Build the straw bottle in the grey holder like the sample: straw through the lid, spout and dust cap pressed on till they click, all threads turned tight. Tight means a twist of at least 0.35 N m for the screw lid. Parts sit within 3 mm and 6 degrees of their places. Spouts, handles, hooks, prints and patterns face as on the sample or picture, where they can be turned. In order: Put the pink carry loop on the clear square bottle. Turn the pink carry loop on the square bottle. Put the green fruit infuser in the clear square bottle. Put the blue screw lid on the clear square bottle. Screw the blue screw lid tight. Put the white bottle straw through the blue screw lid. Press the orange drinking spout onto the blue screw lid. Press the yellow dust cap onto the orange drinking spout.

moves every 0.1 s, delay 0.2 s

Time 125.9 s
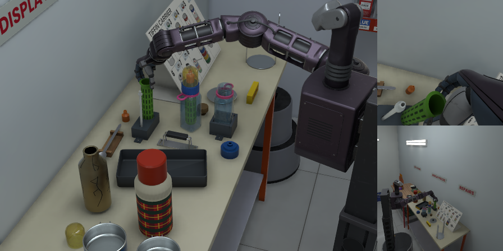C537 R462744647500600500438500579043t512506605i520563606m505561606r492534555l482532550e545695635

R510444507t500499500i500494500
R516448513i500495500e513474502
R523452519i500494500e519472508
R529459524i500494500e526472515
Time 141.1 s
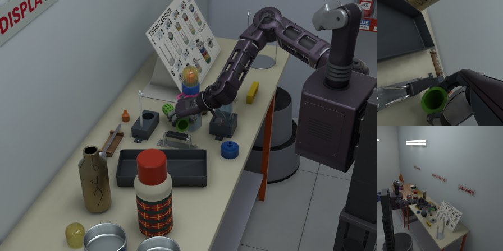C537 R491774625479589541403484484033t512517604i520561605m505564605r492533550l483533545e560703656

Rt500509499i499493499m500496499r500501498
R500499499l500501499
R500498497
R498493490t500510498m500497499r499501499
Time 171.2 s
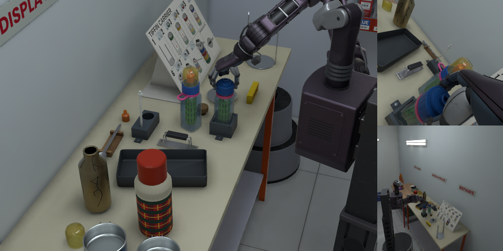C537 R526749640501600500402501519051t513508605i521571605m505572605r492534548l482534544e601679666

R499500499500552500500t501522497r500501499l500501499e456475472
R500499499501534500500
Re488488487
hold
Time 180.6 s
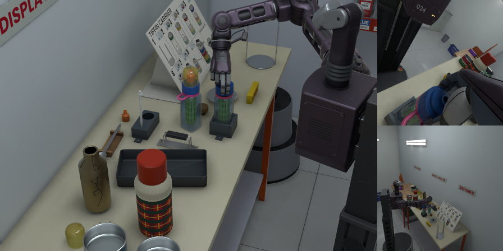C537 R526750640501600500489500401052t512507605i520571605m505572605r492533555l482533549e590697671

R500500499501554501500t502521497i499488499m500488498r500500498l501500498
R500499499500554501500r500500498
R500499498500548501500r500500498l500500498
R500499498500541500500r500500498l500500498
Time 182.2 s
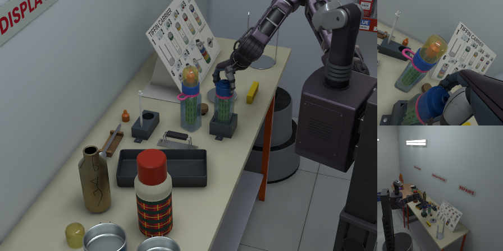C537 R525750639500600500443500582051t510508604i521570605m505572605r491535547l482535543e585675660

R501499499500501500500
hold
Rt507522497r500501500
R501499499500500500500t505516499i498493500m499491499
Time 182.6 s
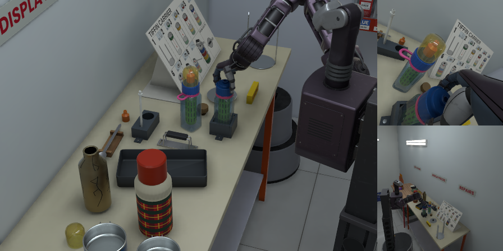C537 R525750639500600500443500582051t510508604i521570605m505572605r492536547l482535543e585675660

R501499499500499500500t502504500i499498500m500497500r499500500
R501499499500497500500t500499500i500501500m500501500r500499500
R501499499500492500500t500497500i500503500m500503500
R500499499500483500500t500495500i500505500m500505500
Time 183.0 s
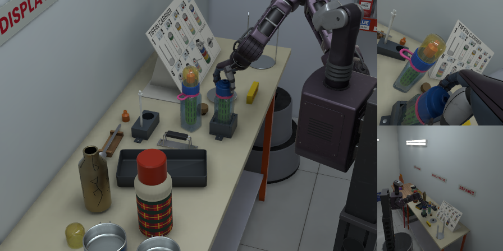C537 R526750640500600500441500581053t511506604i521571605m506573605r491536547l482535543e586676660

R500500498500469500500t501494500i499507500m500506500r500500501l500500502
R500500498500458500500t501496500i499504500m500503500r500499505l500499503e537529526
R501500499500452500500l501498505
R500500500500451500500t501500500l500499503
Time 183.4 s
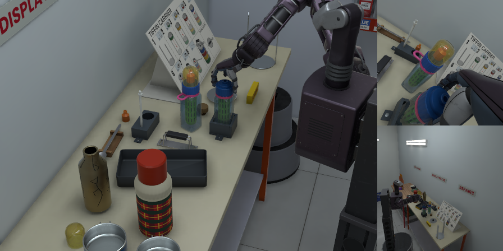C537 R526750639500600500414500551065t511500604i520578606m506578605r492535549l482535544e596682667

R499499499500453500500r500500502l500500502
R499499498500455501500r500500502l500500501e518519509
R499500499500456501500l500500501e509531511
R500500501500456500500r500500502l500500501
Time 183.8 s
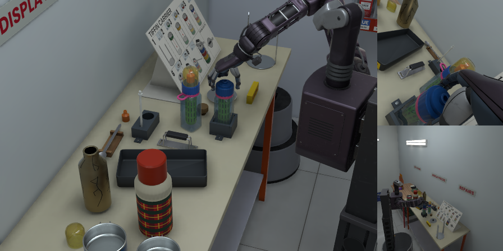C537 R526750639501600500401501485065t512500604i520578606m506578605r492534553l482534548e607690672

R500500500500453500500r500500502l500500501
R500499498500451500500
R500500498500450500500
R500500498500450500500e467511497
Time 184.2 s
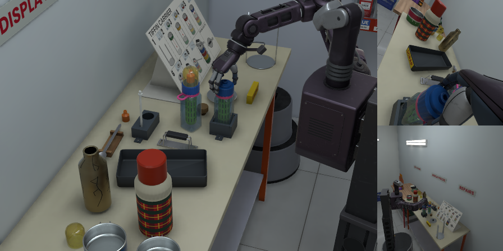C537 R526750640501600500431501428065t512500604i520578606m506578605r492534555l482534549e603701675

R499500498500451501500
R499500498500452501500e463496490
R500500498500462500500e469482487
R500498498500480500500
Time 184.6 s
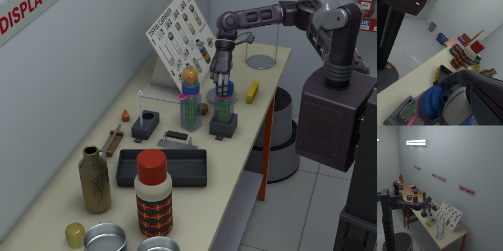C537 R526750640500600500494500400065t512500604i520578606m506578605r492534555l482534549e589704672

R501499499501494500500
hold
hold
R499499499500501500500t500505500i500496500m500496500l501499501
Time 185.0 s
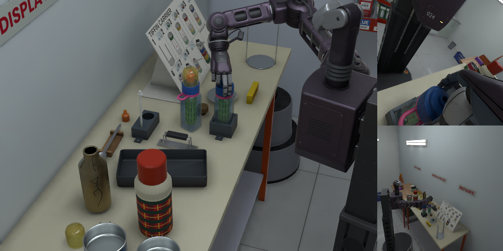C537 R526750640500600500512500401065t512500604i520578606m506578605r492534555l482534549e584700670

R499499498500502500500m500495500
R500500498500503500500t500505500i500496500m500495500
R501500499500503500500t500505500i500496500m500495500
R501499499500505500500t500505500i500496500m500495500
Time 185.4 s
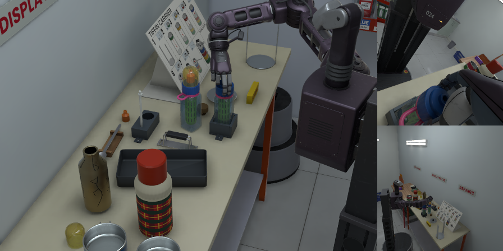C537 R525750640500600500510500400056t512505604i520574606m506574605r492534555l482533550e585700670

R500499499500508500500t501500500i500496500m499500500
R500500499500516500500t501509500m500496499e513495503
R500500499500525500500t503527496i499489499m499487497r500500498l500500498
R501500499501534500500t505542488i498481497m499479494
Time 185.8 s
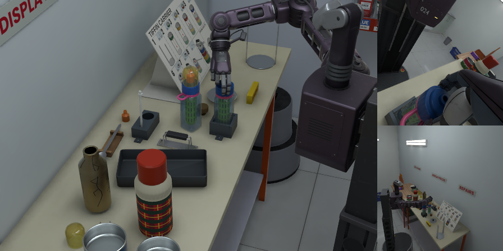C537 R525750640500600500497500400054t511506604i521572606m505572606r492534555l482533550e588699671

R500499499501540500500t508544486i497478497m499477494r500500497
R499499499500543501500t511544485i496476496m499474493l501500498e532486502
R499499499500545501500t516544485m498473492r500500498
R498499500500546500500t521544485r500500498l501500498e525487499
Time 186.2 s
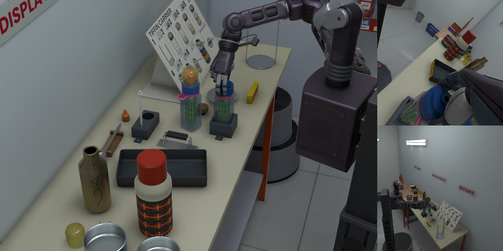C537 R526750639501600500447500415048t500510603i524569605m507572605r492534553l482533548e599696673

R497499501500546500500t527543485r500500498l500500498e519488498
R499499501501544500500t531543484i494479495r500500498
R502499499501542500500i493477494r500500498l500500498e505486495
R503498496501530500500t530539485i493475494m499480494r500500498
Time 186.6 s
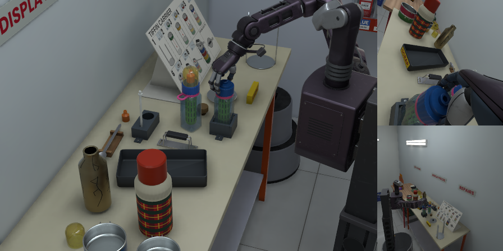C537 R525751640500600499408500461039t495516601i524569606m505566605r492534550l482533545e606689672

R504498493500515500500t518534488i496479496m500484495r500501498l500501499
R504498490501505500500
Rt519538484i498471493m501478493l500501499
hold
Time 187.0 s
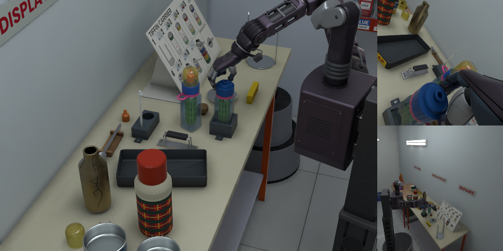C537 R525751642499600499401499486029t495522600i520568605m504562604r492534548l482534544e607688671

Rm500477492r499501499l500501499
R504498492501498498500t513523494i497483497m499486496
R503498493501495498500t502504499i499498499m499498499r500500501l500500501e499506502
R502499494501493499500t500499500i500502500m500502500r501499501l500499501e500510504
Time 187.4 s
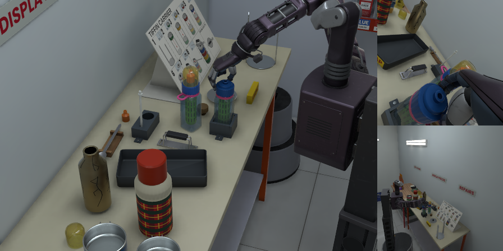C537 R524750642498600499401498487028t494523600i521567606m505561605r491535547l482535543e607688671

R502499495501492499500t501497500i500504500m501504500e501510504
R502499495501492499500t504489501i500507500m501508500r500500501l500500501e500507502
R502499495501492499500t512477503i500516499m501518500r500500502l500500502
R502500496500492499500t516477503i499514499m501519499r499501504
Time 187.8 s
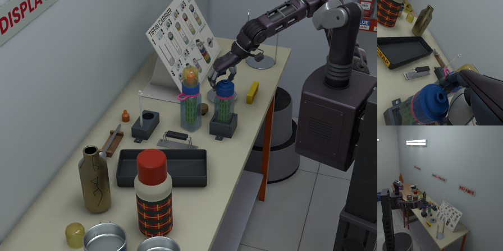C537 R525750640499600500402499478039t492518600i521572606m504567605r492534549l482534544e608692672

R501500497500492499500t520483502i499504499m501511499r499500503
R500500499500494500500t511498501i499494500m500499500r500500503l501498503
R500499499501496500500t504504501m500494500r500500502
Rt500505501
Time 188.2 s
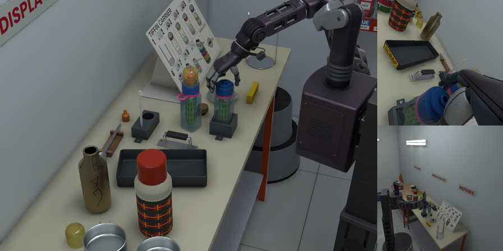C537 R525750639500600499405499468074t512496604i520581605m505583605r492535552l482533546e608693673

Rm500498500r500500502l500500501
hold
R500500499
Rr500499501l500501501
hold
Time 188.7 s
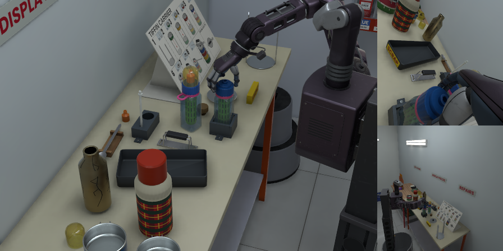C537 R525750640500600500406500466065t512500605i520578605m505578605r492534555l482532549e607693673

R501501499
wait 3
R500499499500501500500t500504500i500495500m500495500
R500499499500502500500
R500500499500503500500t500504500i500495500m500495500
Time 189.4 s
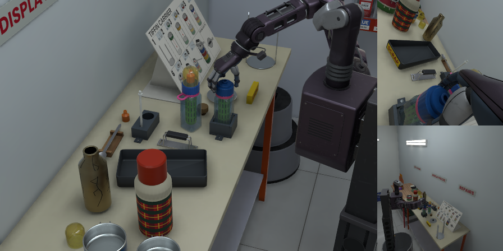C537 R526750640500600500406500467063t512501605i520577605m505577605r492534556l482533550e608693673

R500500499500503500500t500504500i500495500m500495500
R500500499500504500500t500504500i500495500m500495500
R500500499500507500500t500501500i500499500m500495500
R500500499500516499500t501516499i500493500m500493499r500500499
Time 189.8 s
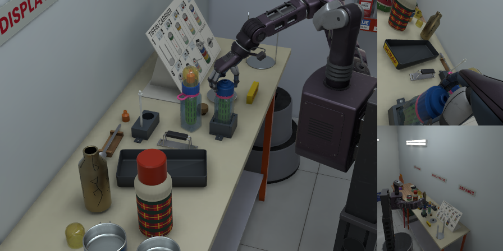C537 R526750640500600500404500471054t512505605i520572605m505572605r492534556l482533550e608693673

R500500499500523499500t503533494i499484498m500486497r500500497l500500498
R500499498500523500500t506545486i498477496m499479494l501500498
R500499499500518501500t509543487m499478494e496493497
R500499500500510501500t512544485i496475495m498474492r500500498l501500498
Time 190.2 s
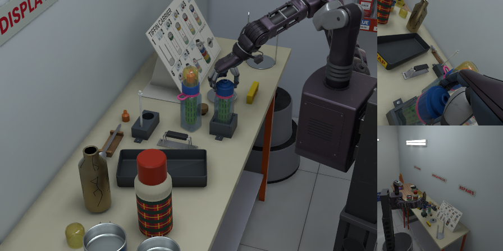C537 R526750639500600500400500497050t506508604i522570605m507572605r492534553l482533548e606691672

Rt515544485i496476495r500500498
Rt517544485r500500498l500500498
hold
Rt519544484r500500498l500500498
R500499501500500500500t510524497i497488499m498486498r500500499l500500499
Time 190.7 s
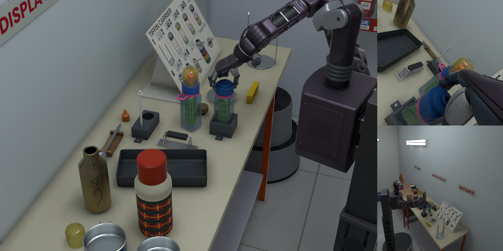C537 R526750639499600500400499504049t504509604i522569605m507572605r492533551l482533546e606689671

R500499501500495500500t499500500i499500500m500499500r500500501l500500501
R500499501501492500500t499498500i500502500m500502500
R500500500500492500500t499497500i500504500m500504500
R500500500500494500500t502489499i500510500m500510500r500500501l500500501
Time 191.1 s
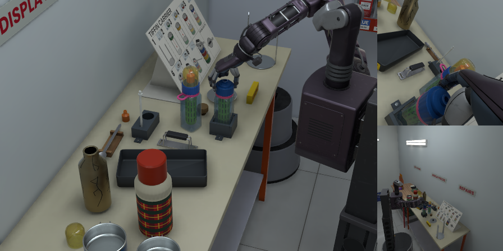C537 R526750640499600500400499497053t505506604i522571605m508573605r492533551l482533546e607690672

R500499499500496500500t505481498i499520498m499517500r500500502l500500501
R500496499500497499500t506486499i498515498m498513499l500500501
R500491498500495499500t505495500i498505499m498504499r500500502l500500501
R500483499500491500500t504502501i498498501l500500501
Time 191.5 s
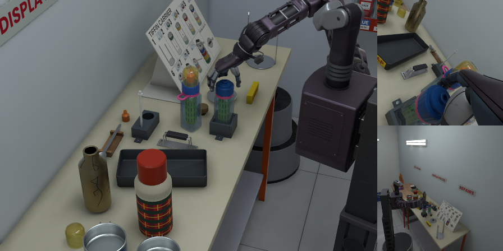C537 R526750640500600500400500490080t509490603i522589604m507588605r492533553l482533547e607690672

R500474499500486500500r500500502l500500501
R500475499500486500500l500500501
R500487498500492500500l500500501
Rl500500502
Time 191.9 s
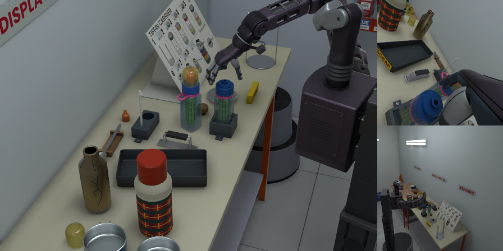C537 R526741640500600500404500474080t512492604i520587605m506587605r492533555l482533548e609689671

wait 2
Rm500499501
Ri498501500m499487499
Rt500499500i495502499m498462487
Rt500498500i494502499m499456470
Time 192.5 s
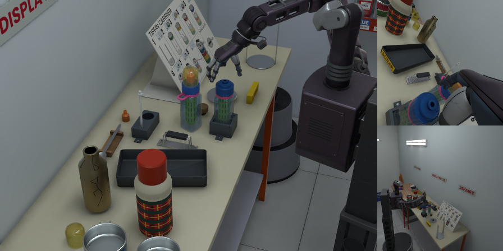C537 R526740640500600500404500472080t512492604i520587605m506586605r492533555l482533550e609689671

Ri495502499m501466461
Rm501486471
Rt500499500m501496486
Rm500499495
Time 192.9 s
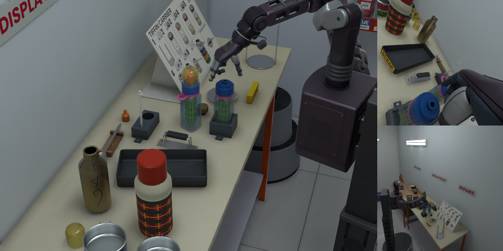C537 R526740640500600500404500472060t512490603i513588604m505538571r492533555l482533550e609689672

hold
R497490497500501500500t500512501i500488501
R492473494500503500500e496483493
R483466487500506500500t500514501i500487501
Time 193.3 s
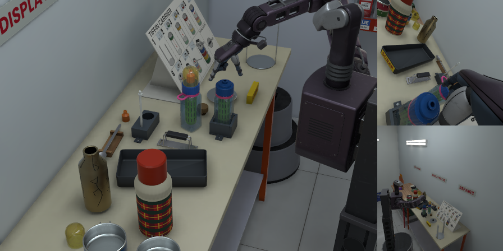C537 R526740640500600500404500472060t512490603i513588604m505536562r492533555l482533550e609688671

R471472479500508500500t500512500i500488500
R461484473500509500500t500512500i500488500
R456496472501509500500t500503500i500497500
R454503474501509501500t501512499i501490499m500500499r500501499l501500499e452483475
